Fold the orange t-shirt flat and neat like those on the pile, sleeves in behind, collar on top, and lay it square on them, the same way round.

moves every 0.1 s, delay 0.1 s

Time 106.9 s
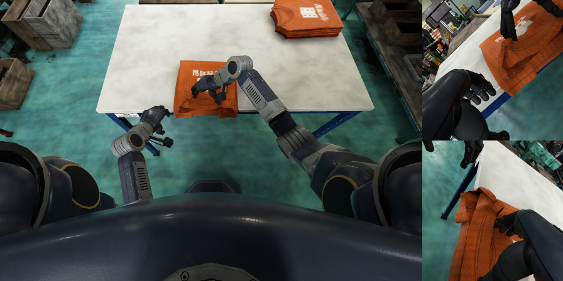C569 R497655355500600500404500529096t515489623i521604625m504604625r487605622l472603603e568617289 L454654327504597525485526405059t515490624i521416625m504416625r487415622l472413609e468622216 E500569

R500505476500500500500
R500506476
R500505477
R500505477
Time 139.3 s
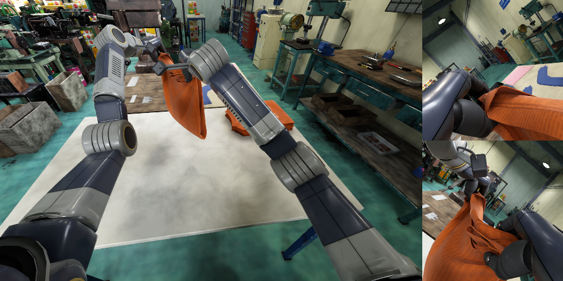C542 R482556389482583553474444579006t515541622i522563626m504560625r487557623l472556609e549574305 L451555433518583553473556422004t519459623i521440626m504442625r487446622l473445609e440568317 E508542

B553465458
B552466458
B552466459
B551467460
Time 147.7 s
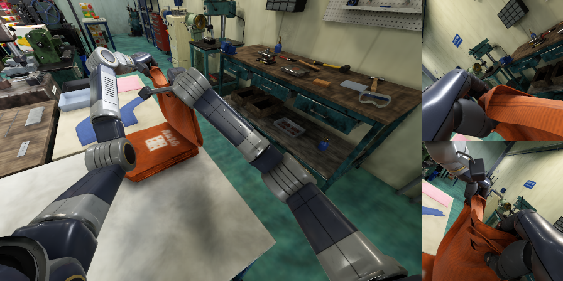C542 R470568384480582554472442577006t514541622i522563626m504560625r487557623l472556609e548583305 L440568428518582554473558423003t520459623i522440626m505442625r487447622l473446609e440581318 E508542

R488517491501499501500 L488517490501500499500
R489516490501499501500 L488516490
R489517490501499501500 L489516491
R489516491502499500500e499508497 L489515491501500500500
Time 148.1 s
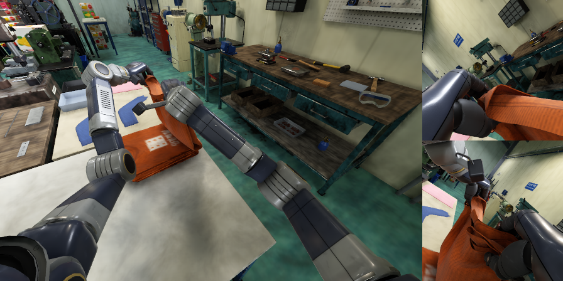C542 R465576381479581555472441576006t514541622i522563626m504560625r487557623l472556609e546588303 L434576425519581555473559423003t520459623i522440626m505442625r487447622l473446609e438589315 E508542

R489516491502499500500 L489516491
R490515491501498501500 L490516491501500500500
R491515490501498501500 L490515491
R492514491 L491513492
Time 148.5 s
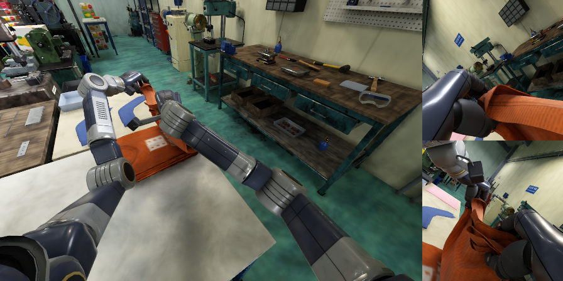C542 R460582378478580556471439574006t514541622i522563626m504560625r487557623l472556609e546592302 L429582422519581556474559424003t520459623i522440626m505442625r487447622l473446609e437596312 E508542

R492513492501499501500 L492512492501500500500
R493512492502499501500 L493511493
R495511493 L494510493
R495508493 L495508494
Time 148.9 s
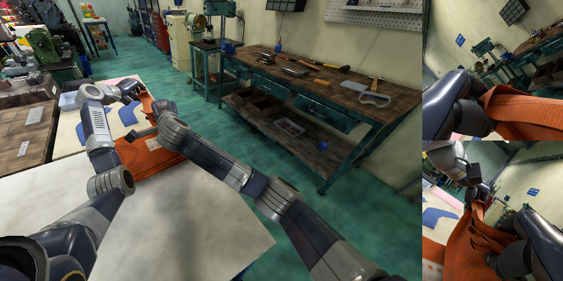C542 R456589375476578557470438572005t514541622i522563626m504560625r487557623l472556609e545596300 L425589419519580557474560425003t520459623i522440626m505442625r487447622l473446609e436600310 E508542

R496507494501499501500 L496507495
R497506495 L497506495501500499500
R499504496 L498504496
R499502497 L499501497
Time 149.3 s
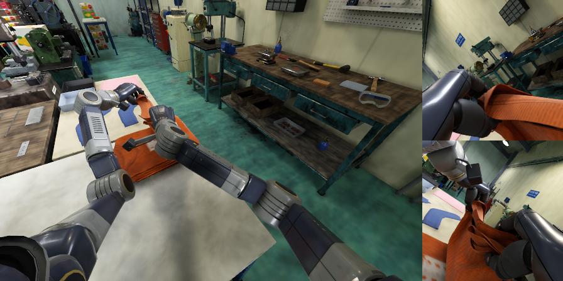C542 R453593373475577558470436571005t514541622i522563626m504560626r487557623l472556609e544599298 L423593417520580557474561425003t520459623i522440626m505442625r487447622l473446609e436603308 E508542

hold
R501499498 L501499499
hold
hold
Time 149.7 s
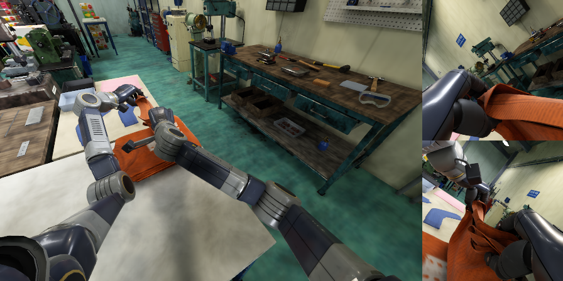C542 R453594372474577558470436571005t514541622i522563626m504560626r487557623l472556609e544599298 L422594416520579558474561425003t520459623i522440626m505442625r487447622l473446609e436604308 E508542

hold
R502498498
R503498498 L502498499
hold
hold
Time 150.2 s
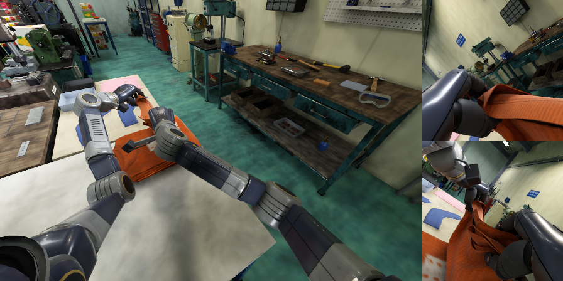C542 R453594372475577558470436571006t514541622i522563626m504560626r487557623l472556609e544599298 L422594416520579558474561425003t520459623i522440626m505442625r487447622l473446609e436603308 E508542

hold
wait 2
R502498499 L502498499 B499501500
R503498500 L503498500 B499502500
R504498500 L504498500 B498503500
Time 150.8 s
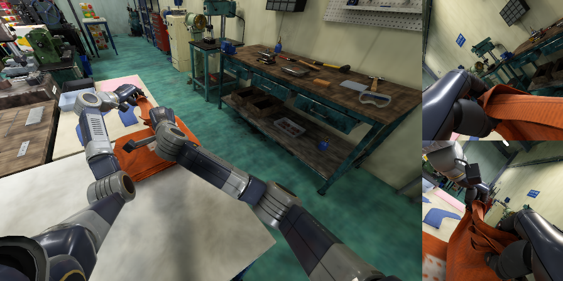C542 R453594372474577558470436571006t514541622i522563626m504560626r487557623l472556609e544599298 L423594416520579558474561425003t520459623i522440626m505442625r487447622l473446609e436603308 E508542

R506499501 L505499501 B497504500
R507499502 L507499502 B495505500
R508499502 L508499503 B494506500
R509499503 L509498503 B494507500
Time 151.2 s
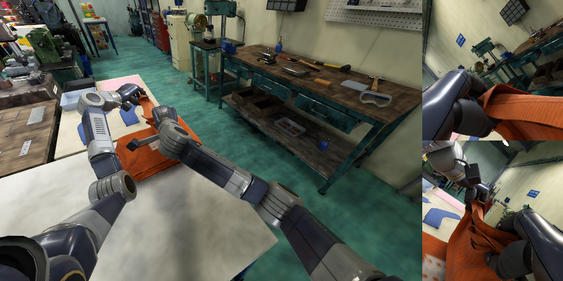C542 R456594373474577558470436571006t514541622i522563626m504560626r487557623l472556609e546600298 L425594418520579558474561425003t520459623i522440626m505442625r487447622l473446609e437603308 E508542

R510499504 L510498504 B494508500
R511499505 L511499506 B493509500
R512499505 L512499506 B492510500
R513499505 L513498505 B491511500
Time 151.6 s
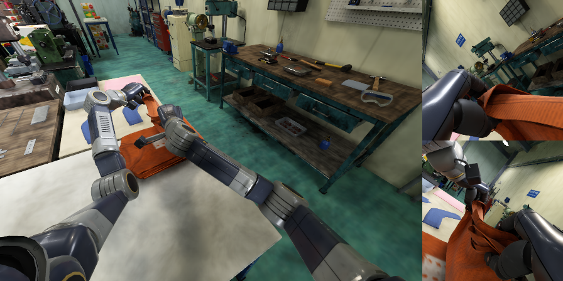C542 R460594376474577558470436571006t514541622i522563626m504560626r487557623l472556609e549600298 L429594420520579558474561425003t520459623i522440626m505442625r487447622l473446609e439602309 E508542

R514499505e511498502 L513499505 B490512500
R514499506 L514499506 B490512500
R514498506 L514499507 B490512500
R515499507 L515499507 B490512500
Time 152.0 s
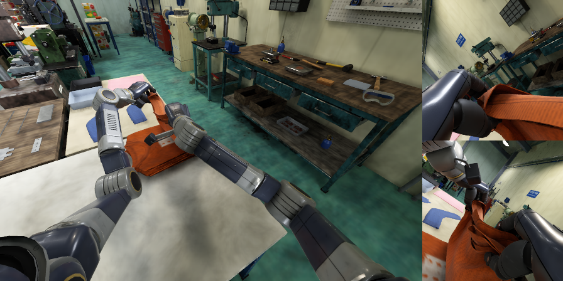C542 R465594379474577558470436571006t514541622i522563626m504560626r487557623l472556609e553600299 L434594423520579558474561425003t520459623i522440626m505442625r487447622l473446609e440601310 E508542

R516499507 L515498507 B490512500
R515499506 L515498507 B490513500
R515499506 L515499507 B490513500
R514499507 L514499506 B490512500
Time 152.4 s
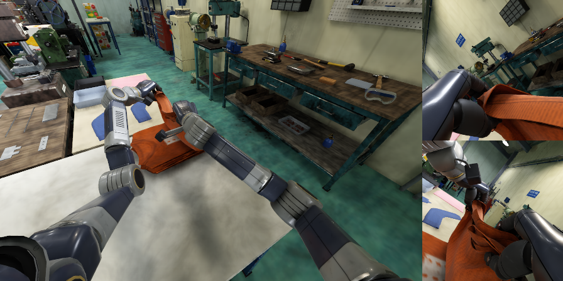C542 R472594383474577558470436571006t514541622i522563626m504560626r487557623l472556609e557601299 L441594428520579558474561425003t520459623i522440626m505442625r487447622l473446609e443600312 E508542

R514499507 L514499506 B490512500
R515499506 L515498506 B490512500
R514499505 L513498506 B490511500
R512499505 L512499505 B491510500
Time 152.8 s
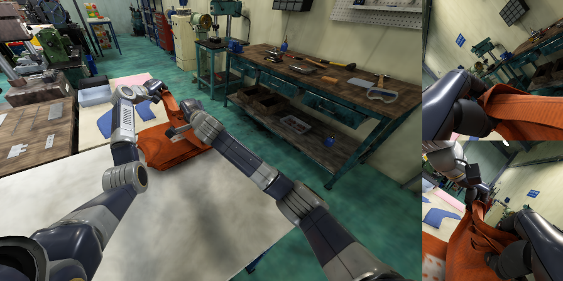C542 R477594386474577558470436571006t514541622i522563626m504560626r487557623l472556609e560601299 L446594431520579558474561425003t520459623i522440626m505442625r487447622l473446609e445598313 E508542

R512499505 L512499505 B492510500
R512499505 L511498505 B493510500
R510499504 L510499504 B493508500
R508499503 L508499503 B494507500
